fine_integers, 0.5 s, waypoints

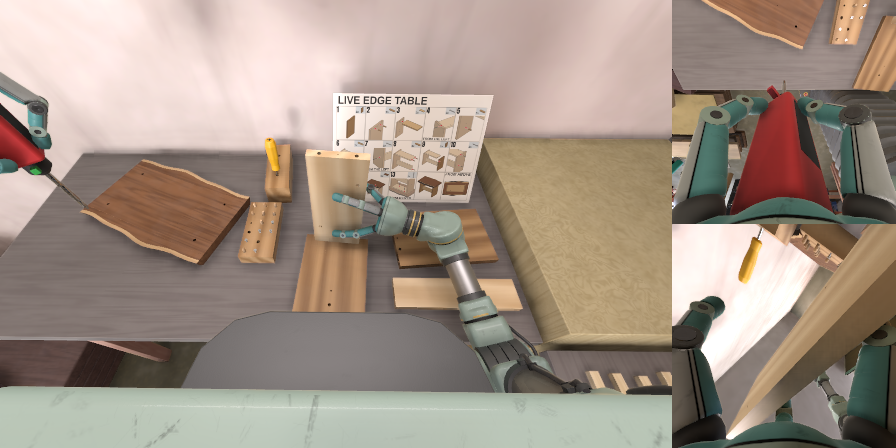R 509 -10 1012, 32 95 1, -95 32 -1, 142, tips 0 -75 147, 71 41 146, -71 42 146. L 386 431 1280, 0 0 -100, 50 -87 0, 39, tips 0 24 145, 22 -16 146, -29 -12 146. Base. Head 1 55. Camera 98 3 1522, 57 1 -82, 1 -100 0
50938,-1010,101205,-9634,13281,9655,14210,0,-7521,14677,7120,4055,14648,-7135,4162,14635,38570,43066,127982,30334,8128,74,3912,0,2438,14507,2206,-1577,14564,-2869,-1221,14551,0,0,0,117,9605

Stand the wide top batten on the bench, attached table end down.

49259,-6777,101391,-9635,13273,9662,13895,0,-7481,14661,7109,4035,14654,-6516,3739,14662,38531,43066,128092,30333,8128,79,2450,0,-791,12528,-1971,753,11265,1480,1117,11449,5,-1,3,119,9601
